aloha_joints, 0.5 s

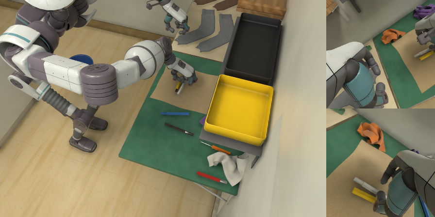R joints 145 19 -117 110 61 -69 104, 728 80 827, 0 0 -100, 100 -5 0, 9, tips 24 37 133, 26 79 136, 9 54 93. L joints 134 76 -86 134 68 -77 60, 621 290 957, 1 0 -100, -100 1 -1, 11, tips 24 -36 133, 26 -80 135, 9 -54 93. Torso joints 286. Base. Camera 931 -805 1918, -19 53 -83, 95 32 -1
[2.343, 1.330, -1.502, 2.336, 1.189, -1.345, 1.039, 0.09, 0.024, -0.036, 0.133, 0.026, -0.080, 0.135, 0.009, -0.054, 0.093, 2.524, 0.328, -2.033, 1.927, 1.060, -1.212, 1.817, 0.08, 0.024, 0.037, 0.133, 0.026, 0.079, 0.136, 0.009, 0.054, 0.093, 0.286, 0.000, 0.000, 0.000]

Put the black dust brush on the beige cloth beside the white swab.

[2.343, 1.328, -1.502, 2.337, 1.190, -1.347, 1.040, 0.09, 0.024, -0.037, 0.133, 0.026, -0.080, 0.135, 0.009, -0.054, 0.093, 2.558, 0.359, -2.022, 1.941, 1.091, -1.191, 1.758, 0.08, 0.024, 0.037, 0.133, 0.026, 0.079, 0.136, 0.009, 0.054, 0.092, 0.285, 0.000, 0.000, 0.001]
